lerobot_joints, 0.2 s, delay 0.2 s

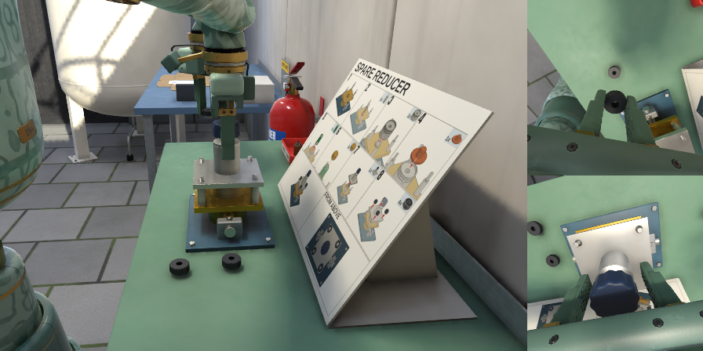R joints 86 8 -99 83 -125 95 47, 448 11 1002, 0 0 -100, -1 100 0, 64. L joints 97 46 -111 111 110 -85 140, 420 212 1013, 1 0 -100, 77 -64 1, 26. Torso joints 429. Base. Camera 420 -661 1225, 12 92 -38, 99 -13 2
{"right_j1.pos": 86.5, "right_j2.pos": 7.8, "right_j3.pos": -99.2, "right_j4.pos": 82.9, "right_j5.pos": -124.5, "right_j6.pos": 94.9, "right_j7.pos": 47.3, "right_grip.pos": 58, "left_j1.pos": 97.0, "left_j2.pos": 46.2, "left_j3.pos": -111.2, "left_j4.pos": 111.2, "left_j5.pos": 109.7, "left_j6.pos": -84.7, "left_j7.pos": 140.3, "left_grip.pos": 23, "t1.pos": 429.1, "forward.pos": 0.0, "left.pos": 0.0, "turn_left.pos": 0.0}

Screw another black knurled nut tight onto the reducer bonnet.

{"right_j1.pos": 97.1, "right_j2.pos": 12.0, "right_j3.pos": -96.6, "right_j4.pos": 90.5, "right_j5.pos": -117.6, "right_j6.pos": 101.3, "right_j7.pos": 35.3, "right_grip.pos": 58, "left_j1.pos": 97.1, "left_j2.pos": 46.1, "left_j3.pos": -111.3, "left_j4.pos": 111.2, "left_j5.pos": 109.7, "left_j6.pos": -84.7, "left_j7.pos": 140.5, "left_grip.pos": 0, "t1.pos": 429.1, "forward.pos": 0.0, "left.pos": -0.1, "turn_left.pos": 0.0}
